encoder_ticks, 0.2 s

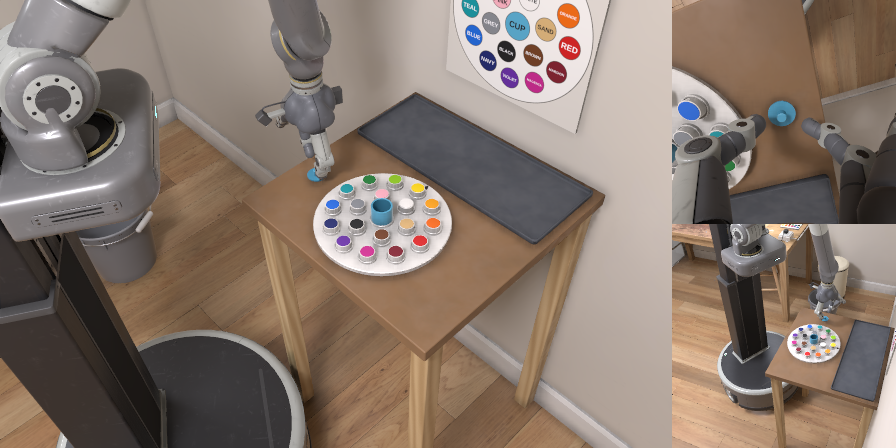R joints -16 43 13 126 -37 16 -46, 421 201 848, 0 2 -100, -17 99 2, 43, tips 0 -34 176, 30 125 157, 0 32 178, -30 123 158. Torso joints 853. Base. Camera 312 -786 1687, 10 69 -72, 98 -21 -7
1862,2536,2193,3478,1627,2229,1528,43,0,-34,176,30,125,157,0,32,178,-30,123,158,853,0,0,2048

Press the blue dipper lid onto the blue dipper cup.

1843,2563,2173,3469,1624,2204,1545,22,0,-23,176,30,125,157,0,20,178,-30,125,157,853,0,0,2048
